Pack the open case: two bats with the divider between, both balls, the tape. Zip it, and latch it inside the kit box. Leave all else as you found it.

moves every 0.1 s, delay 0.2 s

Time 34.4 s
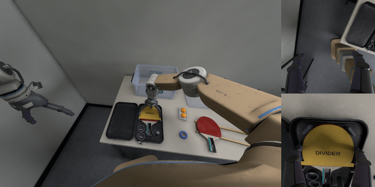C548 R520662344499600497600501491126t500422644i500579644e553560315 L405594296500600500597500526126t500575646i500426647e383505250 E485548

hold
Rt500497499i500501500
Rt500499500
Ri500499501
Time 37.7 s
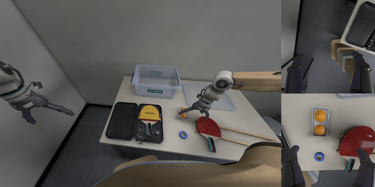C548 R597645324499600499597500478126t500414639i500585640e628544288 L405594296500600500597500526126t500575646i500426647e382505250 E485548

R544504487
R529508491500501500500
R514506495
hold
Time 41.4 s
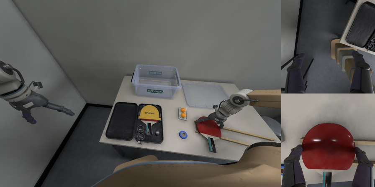C548 R621663317500600500596500473126t500424644i500578643e631548283 L405594296500600500597500526126t500575646i500426647e382505250 E485548

R498457499
R496453499
R491456501
R477467505499499500500
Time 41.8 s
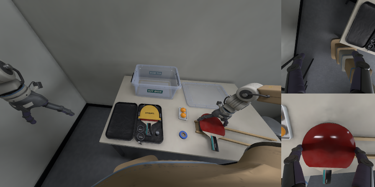C548 R621648317500600501596500473126t500424644i500578643e635543276 L405594296500600500597500526126t500575646i500426647e382505250 E485548

R463478509498498500500
R452489512497498500500
R446496514498498500500e476496543
R443498514498497500500e469497545
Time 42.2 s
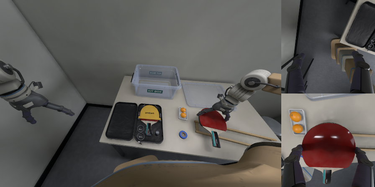C548 R609636321501600499597499474126t500424645i500578643e632542283 L405594296500600500597500526126t500575646i500426647e382505251 E485548

R442497514498497501500
R441499513498497501500
R442499513498497501500
R442498514498497501500
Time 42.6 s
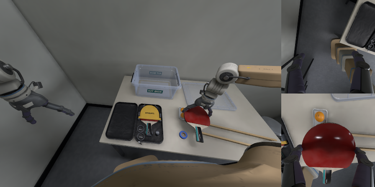C548 R585636327500600496598499478126t500424644i500578643e618542300 L405594296500600500597500526126t500575646i500426647e382505250 E485548

R443498514499497501500
R443498514499497501500
R442498513499497500500e442495524
R444498513499497500500e440493519
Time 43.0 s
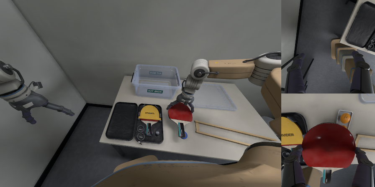C548 R560636333500600494598499483126t500424644i500578643e598543314 L405594296500600500597500526126t500575646i500426647e382505250 E485548

R442497515499497501500e439499513
R444498514499497501500e438504508
R446500513499497501500e436505502
R459504509499498501500
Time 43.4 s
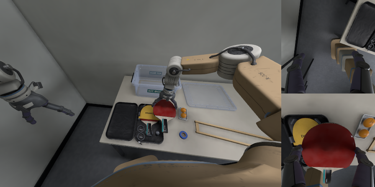C548 R532636341500600491599499487126t500424644i500578643e572542320 L405594296500600500597500526126t500575646i500426647e383505250 E485548

R473507506500498501500
R489505502
hold
R502499499
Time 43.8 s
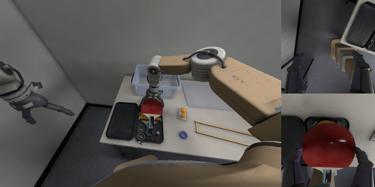C548 R520639344500599490600499490126t500424644i500578643e556545318 L406594296500600500597500526126t500575646i500426647e383505250 E485548

hold
hold
hold
hold
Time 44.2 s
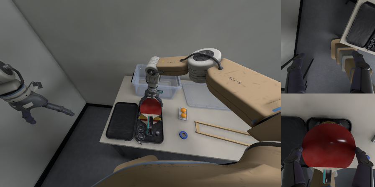C548 R519639344500600490600499490126t500424644i500578643e556545318 L405594296500600500597500526126t500575646i500426647e383505250 E485548

R503498498
R504498498
R504498498
hold
hold
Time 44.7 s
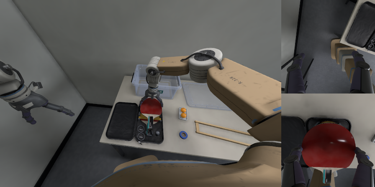C548 R520639344500600490600499490126t500424644i500578643e557545319 L405594296500600500597500526126t500575646i500426647e383505250 E485548

R501501498
R500514498
R499527498
R499531498
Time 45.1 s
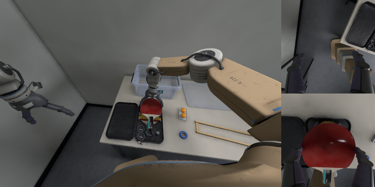C548 R520642344500600490600499490126t500424644i500578643e556547318 L405594296500600500597500526126t500575646i500426647e383505250 E485548

R499528498
R500523498501500500500
R501516498
R501512498
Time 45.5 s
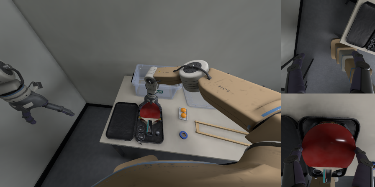C548 R519655343500599490600499490126t500424644i500578643e550556315 L406594296500600500597500526126t500575646i500426647e383505250 E485548

R501509498
hold
R502500498t500528507i500455508
Rt500509503i500485505
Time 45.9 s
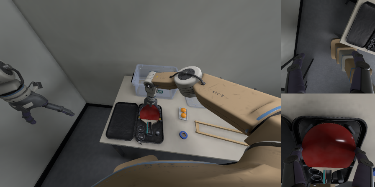C548 R519660344500600491600500490126t500424644i500578643e548559314 L405594296500600500597500526126t500575646i500426647e383505250 E485548

Rt500499500i500501499
Rt500497499i500503498
Rt500497499i500504497
hold
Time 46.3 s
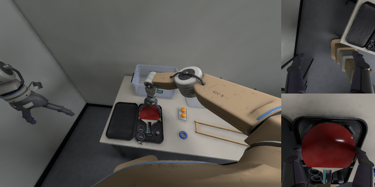C548 R519660344499600491600500490126t500420643i500581641e548560314 L405594296500600500597500526126t500575646i500426647e383505250 E485548

Ri500501499
Rt500497497i500499501
Rt500498498i500498502
Rt500499499
Ri500499501
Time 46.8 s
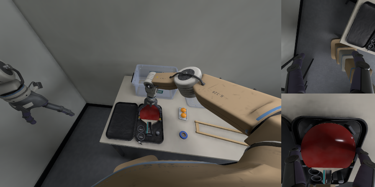C548 R519660344500600491600499490126t500417641i500583640e548560314 L405594296500600500597500526126t500575646i500426647e383505250 E485548

R502495498
R502482498
R504468498
R513464497500501500500i500501500
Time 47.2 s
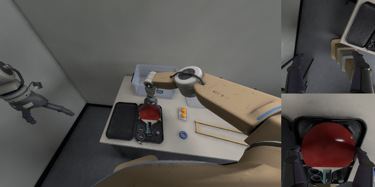C548 R519657344500600491600499490126t500417641i500581642e550557315 L406594296500600500597500526126t500575646i500426647e383505250 E485548

R526467495501502500500t500506504i500497503
R543480494501503500500t500512505i500490505
R557492493501504500500t500512504i500488504
R563497492502504500500t500509502i500487503
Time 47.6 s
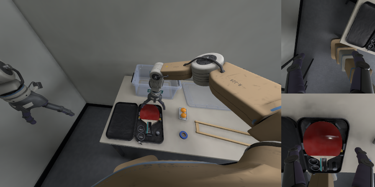C548 R533645342500600493599499487126t500425645i500576645e567548319 L406594296500600500597500526126t500575646i500426647e383505250 E485548

R563498491502505499500i500487501
R564499491502505499500i500487500
R562499492502504500500t500503500i500488500
R561499492502504500500t500509500i500489500
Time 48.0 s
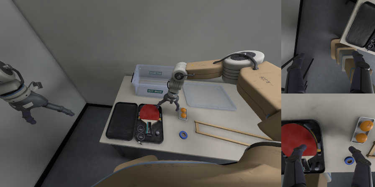C548 R556644340500600496598500480113t500432646i500562647e594545315 L405594296500600500597500526126t500575646i500426647e382505250 E485548

R559500492502505499500t500510500i500488500
R545504494501504499500t500510500i500488500
R530508495501502499500t500508500i500488500
R514506497t500507500i500488500
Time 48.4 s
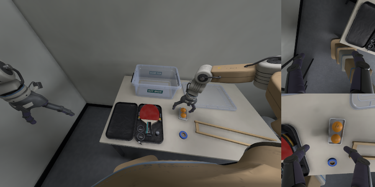C548 R580646337500600499597500474089t500442647i500548647e611545306 L405594296500600500597500526126t500575646i500426647e382505250 E485548

R503501499t500508500i500488500
R500499499t500509500i500489500
Rt500509500i500495500
Rt500509500i500496500
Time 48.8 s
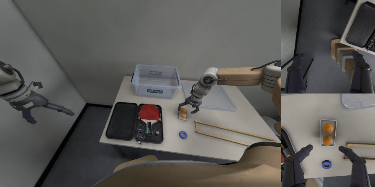C548 R584648337500600500596500474065t500452647i500534647e613545304 L405594296500600500597500526126t500575646i500426647e382505250 E485548

Rt500509500
R498498499t500511500
R497498499t500505499i500491498
R497498499i500499500
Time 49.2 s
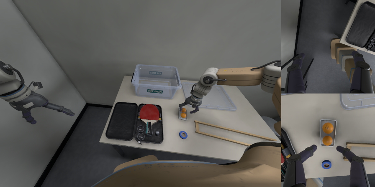C548 R584648337500600500596500474048t500466647i500530647e613545304 L405594296500600500597500526126t500575646i500426647e382505250 E485548

Rt500503500i500501500
Rt500503500
hold
R500503499
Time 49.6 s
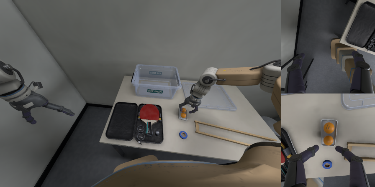C548 R583647337500600500596500474044t500468646i500529646e613545304 L405594296500600500597500526126t500575646i500426647e382505250 E485548

R501515500
R502524500500501501500
R501524499
R500519499501500500500
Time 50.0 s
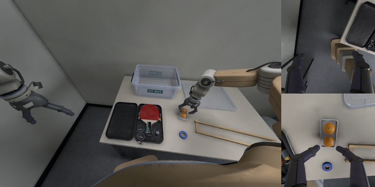C548 R584655337500600499596500473044t500469646i500530646e611549305 L405594296500600500597500526126t500575646i500426647e382505250 E485548

R500514498
R500509498
R500504499
hold
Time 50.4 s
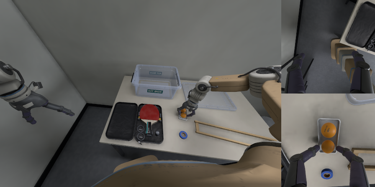C548 R584661337500600500596500473044t500469646i500530646e609553306 L405594296500600500597500526126t500575646i500426647e382505250 E485548

hold
Rt500508500i500492500
Rt500512500i500488500
Rt500506500i500496500
Rt500501499i500495498
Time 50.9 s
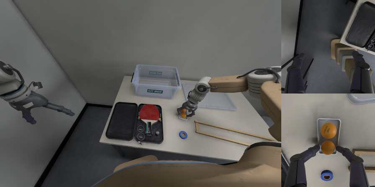C548 R584661337500600500596500473037t500473646i500527647e609553306 L405594296500600500597500526126t500575646i500426647e382505250 E485548

Rt500502498i500492497
Rt500503498
Rt500507498i500491498
hold
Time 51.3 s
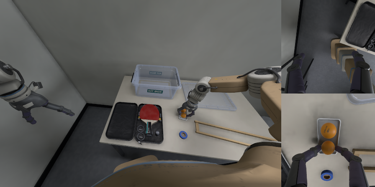C548 R584661337500600500596500473035t500473646i500525646e609553306 L405594296500600500597500526126t500575646i500426647e382505250 E485548

Rt500507499
R500496499
R500488499
R498477499
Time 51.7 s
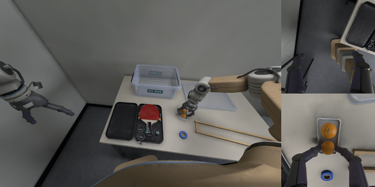C548 R584660337500600500596500473033t500475646i500524646e609553306 L405594296500600500597500526126t500575646i500426647e382505250 E485548

R495464498
R488460495500498500500e504478500
R471471490499491500500e491484508
R456484486499484500500e477493517
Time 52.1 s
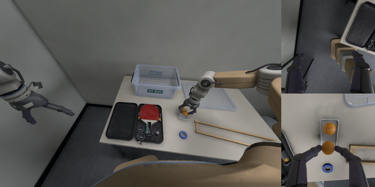C548 R580647336500600501597501476032t500475646i500524646e613546305 L405595296500600500597500526126t500575646i500426647e382505250 E485548

R445493483500480499500
R441497481500480500500
R439499480499480500500
R439499480499480500500
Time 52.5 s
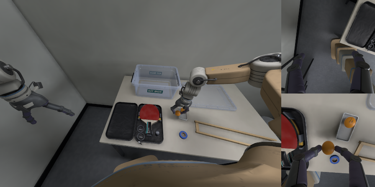C548 R560644330500600500600500501032t500475646i500524646e601544312 L405594296500600500597500526126t500575646i500426647e382505250 E485548

R441498481500480500500
R441498481500480501500
R439499480500480501500
R440499480500480500500
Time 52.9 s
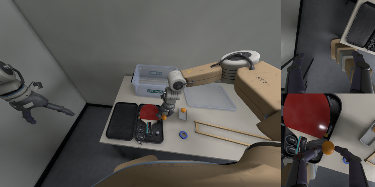C548 R534644322500600500595500531032t500475646i500524646e579547319 L405594296500600500597500526126t500575646i500426647e382505250 E485548

R440498480500480500500
R445500482500481501500
R459506486500486501500
R476508492500492501500
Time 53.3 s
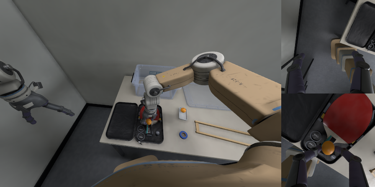C548 R509645314501600499582500557032t500475646i500524646e554548318 L406595296500600500597500526126t500575646i500426647e383505250 E485548

R490505496500496501500
hold
hold
hold
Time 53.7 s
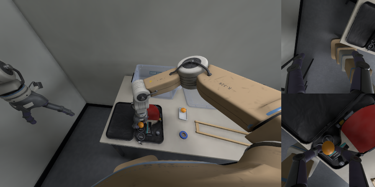C548 R502647312500600499577500564032t500475646i500524646e548550316 L406594296500600500597500526126t500575646i500426647e383505250 E485548

hold
hold
R503499499
R503499500
hold
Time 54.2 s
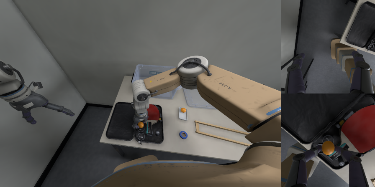C548 R502647312500600500577500563032t500475646i500524646e548550316 L406595296500600500597500526126t500575646i500426647e383505250 E485548

hold
R501501499
R501512498501500499500
R501523497
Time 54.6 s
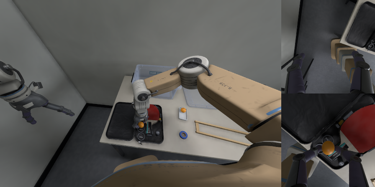C548 R502648312500600499577500563032t500475646i500524646e548550316 L406595296500600500597500526126t500575646i500426647e383505250 E485548

R501524498
R501520499
R502516499
R501512499
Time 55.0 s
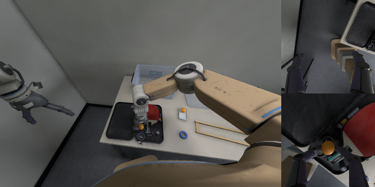C548 R502657312501600500577499563032t500475646i500524646e546557314 L406595296500600500597500526126t500575646i500426647e383505250 E485548

R501506499
Rt500504499i500494499
Rt500501500i500498500
Rt500499500i500501500
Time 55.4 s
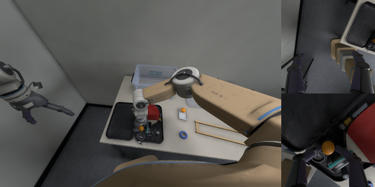C548 R502661312501600500577499563032t500475646i500524646e545559313 L406595296500600500597500526126t500575646i500426647e383505250 E485548

Rt500497500i500503500
hold
Rt500498500
hold
R502499500500499500500
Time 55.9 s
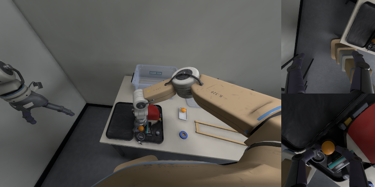C548 R502661312501600500577499563038t500472646i500527647e545559313 L406595296500600500597500526126t500575646i500426647e383505250 E485548

hold
hold
R501499499
hold
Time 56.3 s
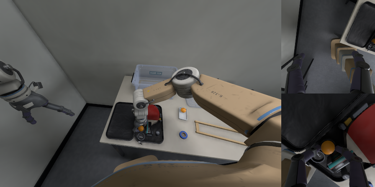C548 R502661312501600500577499564038t500472646i500527646e545559313 L406595296500600500597500526126t500575646i500426647e383505250 E485548

Ri500502500
R501491499
R501475499
R506464501500502500500
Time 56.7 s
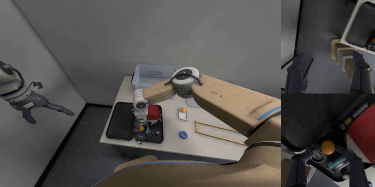C548 R502660312501600500577499564039t500472646i500528646e545558313 L406595296500600500597500526126t500575646i500426647e383505250 E485548

R514463504500505500500e516473510
R527470510500509500500t500498500i500501500
R543484517500516500500
R554494522499521500500i500501500
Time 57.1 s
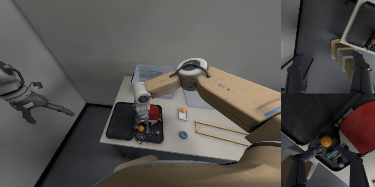C548 R508646314501600501581499558041t500471646i500529646e553548318 L406595296500600500597500526126t500575646i500426647e383505250 E485548

R558498524499522500500i500501500
R560499524500522500500
R560499524500522500500
R560498524500522500500
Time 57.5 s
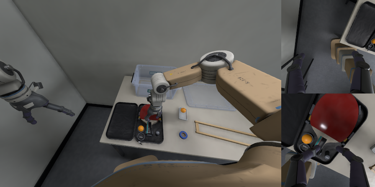C548 R528645323500600500594500533043t500470646i500529646e577547319 L405595296500600500597500526126t500575646i500426647e382505250 E485548

R559498524500522499500
R559499524501523499500
R557499524501522500500
R558499524500522500500
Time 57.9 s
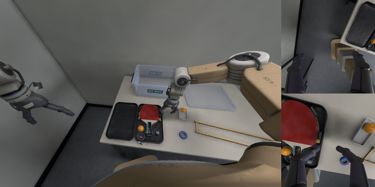C548 R554645334500600500600500500043t500470646i500530646e597546314 L405595296500600500597500526126t500575646i500426647e382505250 E485548

R559498524500523499500
R550501520501519499500
R538506515501514499500
R523508509501509499500
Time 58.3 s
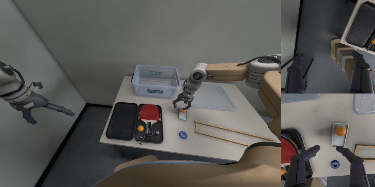C548 R579645345500600500594500467043t500470646i500530646e607546308 L405595296500600500597500526126t500575646i500426647e382505250 E485548

R509504503
hold
hold
hold
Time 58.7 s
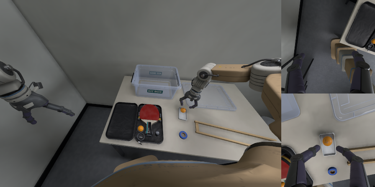C548 R588648348501600500590499457043t500470646i500530646e608547308 L405595296500600500597500526126t500575646i500426647e382505250 E485548

hold
R499498499
R497498499
R497498498
hold
